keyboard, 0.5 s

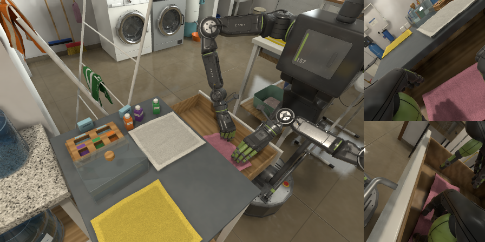R 269 755 678, 0 100 1, 47 0 -88, 23, tips 15 20 124, 15 73 126, 6 43 74, -10 40 66, -21 39 60. L 308 689 528, -20 98 -6, 84 20 51, 96, tips 15 11 124, 21 -104 125, 4 -104 126, -12 -105 122, -28 -100 105. Base. Camera 1495, 4 70 72, 100 -6 0

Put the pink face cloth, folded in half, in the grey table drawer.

R> d1 f3 s2 x7 thumb 0 5 0 index 0 -6 0
